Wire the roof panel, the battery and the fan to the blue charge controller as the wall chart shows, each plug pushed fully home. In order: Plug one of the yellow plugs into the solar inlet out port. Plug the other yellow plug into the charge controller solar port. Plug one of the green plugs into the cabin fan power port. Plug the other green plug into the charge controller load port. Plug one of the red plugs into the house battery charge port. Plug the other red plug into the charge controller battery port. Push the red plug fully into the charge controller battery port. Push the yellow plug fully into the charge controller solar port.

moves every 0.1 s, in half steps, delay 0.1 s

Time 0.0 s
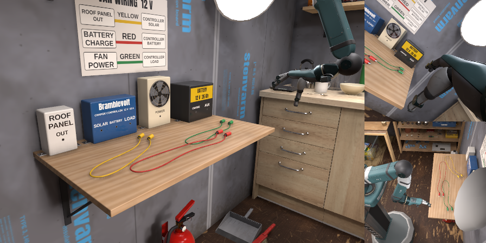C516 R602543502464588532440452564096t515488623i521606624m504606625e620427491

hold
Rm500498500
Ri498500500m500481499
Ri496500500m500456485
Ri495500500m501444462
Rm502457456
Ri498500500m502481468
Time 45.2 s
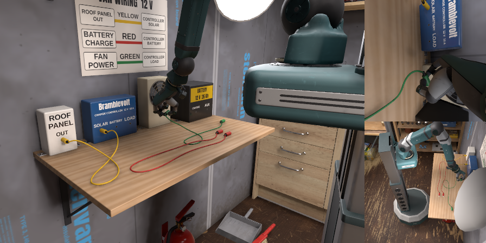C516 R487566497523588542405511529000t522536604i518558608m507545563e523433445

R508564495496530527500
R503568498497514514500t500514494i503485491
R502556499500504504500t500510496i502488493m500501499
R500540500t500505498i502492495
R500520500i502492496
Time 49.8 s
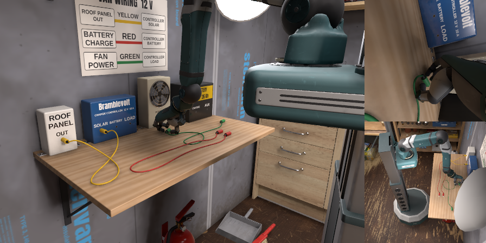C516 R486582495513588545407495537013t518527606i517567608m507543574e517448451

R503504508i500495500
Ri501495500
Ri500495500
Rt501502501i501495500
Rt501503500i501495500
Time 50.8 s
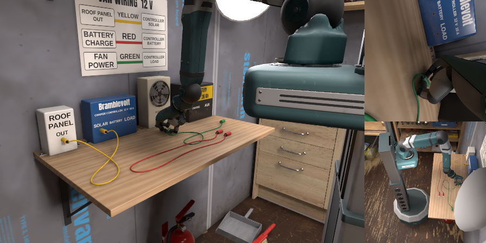C516 R487580496514588545407495537002t518534605i519558607m507544572e518447451

R499426498502492492500t501510496i502489495m500500497
R499414498503482482500t500507497i502491496m500500497
R496428498504472469500t500508496i502490495m500500497
R496452498504462462500t501510495i502489493m500500497
R496474500505458459500m500500497
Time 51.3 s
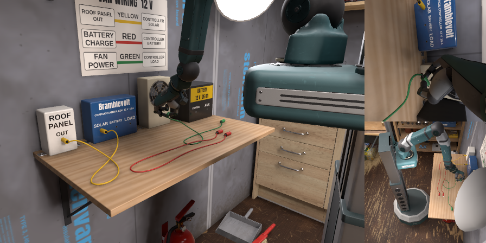C516 R486564496520584550403509523002t518534606i519558608m507544568e522433444

R497484499505456459500t501507497i501491495m500500497
R496488498503454460500t501509496i499490494m500500497
R495488496502452463500t501507497i499491495
R495488496502452463500m500501498
R498488497501450464500t500508496
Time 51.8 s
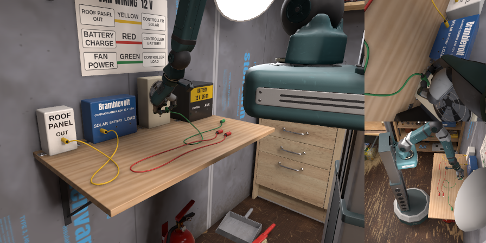C516 R486560496524574563411542485002t518534606i519558608m507544564e523428440

R496488498500450467500t501507497m500501499
R494488502498450468500t501508496i501490494
R487490509498452471500t501510495i501488493
R479494516498456475500t501508496i501490494
R470502524498470485500t501510495i502489493
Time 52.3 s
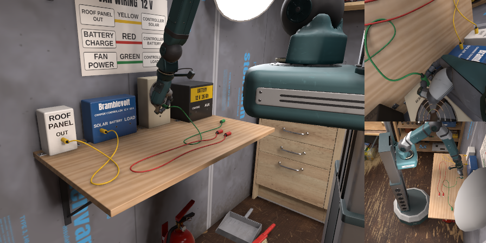C516 R482556497513568572444565449002t518534606i518558608m507545562e522428439

R468506528497486492500t501512494i503487492
R480504520t501514493i502485491
R494500509500498500500t501513493i502486491
R500498500t500509496i502490494m500501499
Rt500507497i501491495
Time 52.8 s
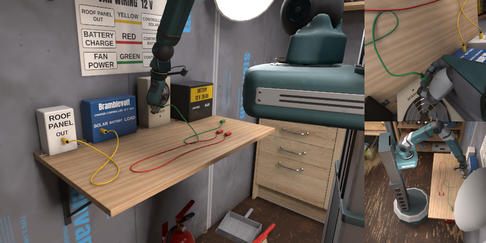C516 R478557501511568572450566445002t518534606i519558608m507545562e520431440

R499502503
R504512510500500500500m500500501
R508522516502498499500
R512532523
R516536528501498497500
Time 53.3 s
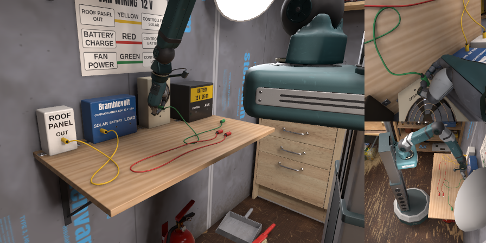C516 R479560503510568573451567445003t518534606i519558608m507546563e519433442

R517542530501496497500
R516542532503496498500
R514540529
R510532527502498499500
R502520522
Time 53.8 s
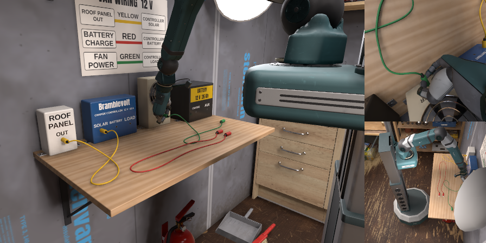C516 R482570511510566574453569445003t518534606i519558608m507546563e519442449

R493510519
R490504514
R491500508
R492498505
R493500504
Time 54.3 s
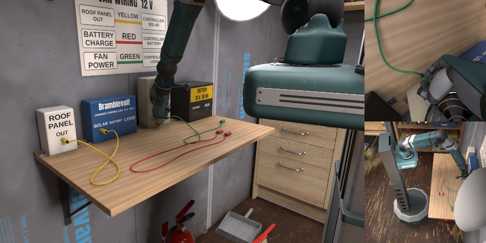C516 R481572515510566574454569445003t518534606i519558608m507546563e518446451

R494500506
R494498506
Rt500508496i502490494
Rt500510495i502488493
Rt500512494i502487492
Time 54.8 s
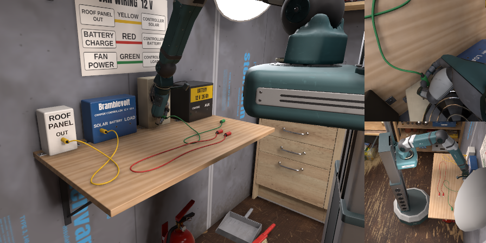C516 R480572515510566574454569444003t519534606i518558608m507546563e518447451

Rt500514493i503485491
Rt501517491i503483489
R498502504t501518490
R494500506i502483488
R492498510
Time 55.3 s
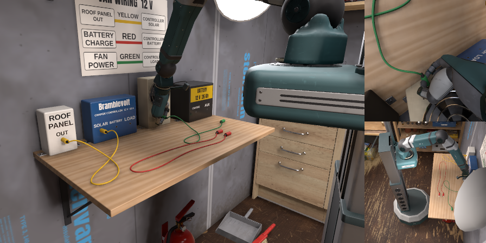C516 R480573516510566574454569444002t519534606i519557608m507546563e518447451

R489496512
R487496513
R486496516
R486496516
R486496516
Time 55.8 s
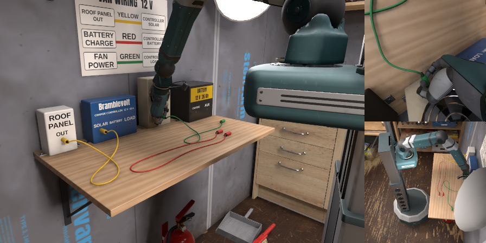C516 R479573517510567574454569444002t520534606i519557608m507546563e517449452

hold
hold
R494496509t499513494i502486492
R498496504t500505498i501495498
Rt500499500i500501500
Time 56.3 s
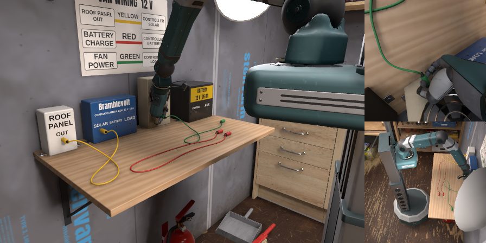C516 R478572517510566574454569444002t520534606i520557608m507546563e517449452

Rt500497501i499503500
R499498503t500495500i499504499
R501496494t498492500i498509499m500500502
R506486480500498500500t498494500m500497506
R514474463t498498500i499505500m500498509
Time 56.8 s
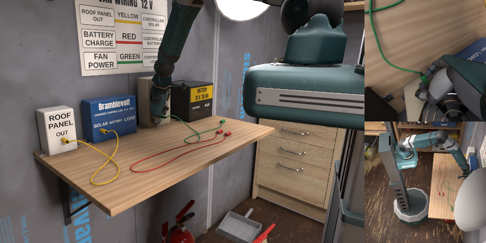C516 R478572517510566574454569444013t519527606i518565607m507545564e518448451

R534458450500502500500i499500500m500500506
R555450446499510503500i500499500m500500506
R570460469502530511500
R575476499503546519500
R575492521503556524500
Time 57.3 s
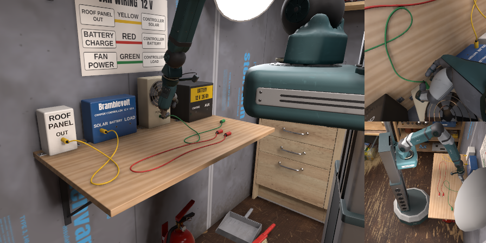C516 R491562506515566573443567452013t517527606i517567607m507543574e523434445

R572498530503556524500
R570500531505556526500
R570498531505556526500
R570500531506556527500
R570500531506554527500
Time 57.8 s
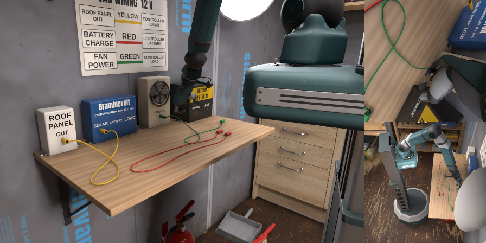C516 R509561513535570563415551490013t517527606i517567607m507543574e533431449

R569502530507554529500
R570504531507552529500
R570510531508552531500
R572514530508552531500
R572518530509552532500
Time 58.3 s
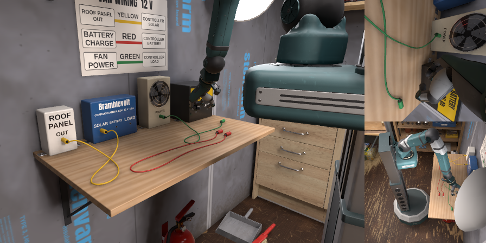C516 R526563521542577548410527535013t517527606i517567607m507543574e542432454

R570524529509550532500
R568526528510546531500
R561528525509542530500
R548522519508532523500
R535516513505522516500
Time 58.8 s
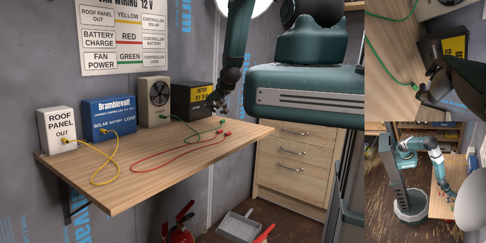C516 R543570528536586537430498572013t517527606i517567607m507543574e552440462

R520510506504512507500
R508504502502504503500
hold
hold
R503510508
R504520514
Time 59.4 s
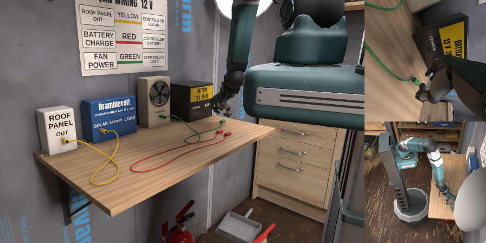C516 R546571528534587536434494575013t517527606i517567607m507543574e553441463

R506528520500502500500
R507530522
R505532516
R503530508
R500524504
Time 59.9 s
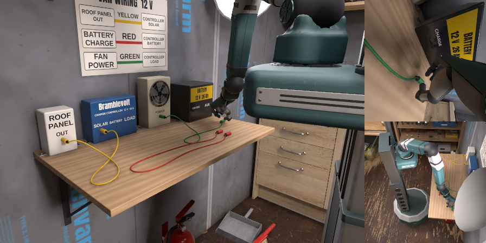C516 R547578533535586536435495576013t517527606i517567607m507543574e554448467

R499518503
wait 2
Rt500500501
hold
R500502500t500504501i500495501
Rt501504500
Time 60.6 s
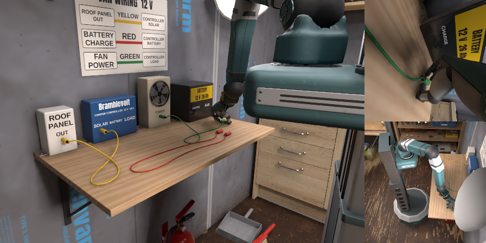C516 R547582533535586536435495576013t517527606i517567607m507543574e554452468

R499504498t501504500i501495500
Rt501503500i501494499
hold
Rt501502500i500495500
Rt501501499i500498499
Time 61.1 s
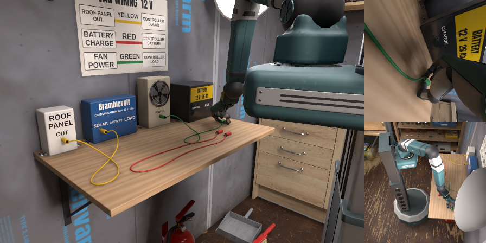C516 R547582533535586536435494576005t516531606i518560608m507543574e554452468

Rt502508496i502492495m500500498
Rt502515492i503486491m500500497
R502500499t502516492i503484490m500500497
R502494499t502516492i503483490m500500497
R500476500i503482490m500500497
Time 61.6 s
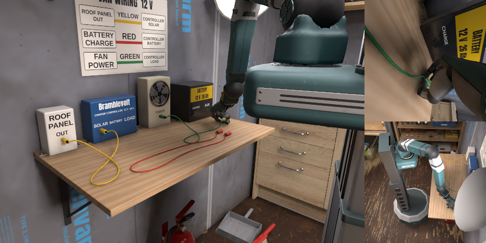C516 R547582533535586536435494576002t518534604i519558607m507543571e554452468

R497454499499498498500t501512495i502485492m500500497
R489430490498494497500t501508497i502489494m500500497
R475418480496488493500t501506498i502491495m500500497
R445434459494476487500t501507497m500500497
R419462440490464480500t501509496i501488493m500500497
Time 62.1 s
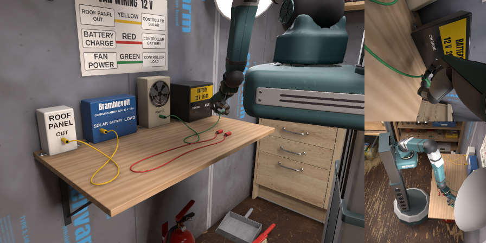C516 R545569531536586537432497573001t518534605i520558608m507543567e553440463

R402486428489456476500t501511494i501487491
R399496424489452476500t501513493i501485490m500501498
R397500421489450476500t502514493i500484489
R396500422489448476500t503515492i499483488m500501499
R394500423492448477500m500501499
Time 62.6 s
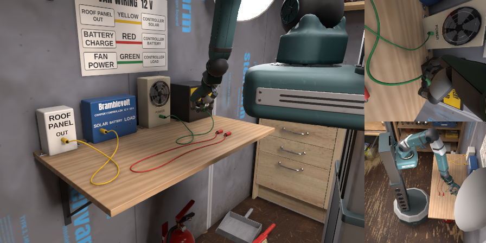C516 R520564512537581545410520538001t516535605i520558608m507544563e538430451

R393502421492446477500
R394502420492446477500
R394500420495446477500
R394500420496444479500
R394500420496444479500
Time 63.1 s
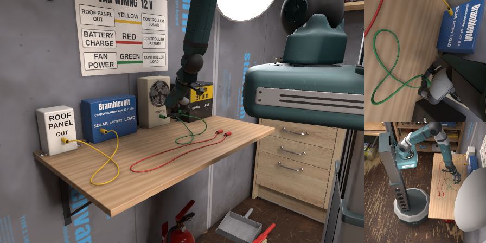C516 R497564495530577555408538497002t517535605i519558608m507545562e526428443

R396500422496444479500
R397500421496446479500
R396502422497446481500
R396508426498448482500
R404524450499458484500
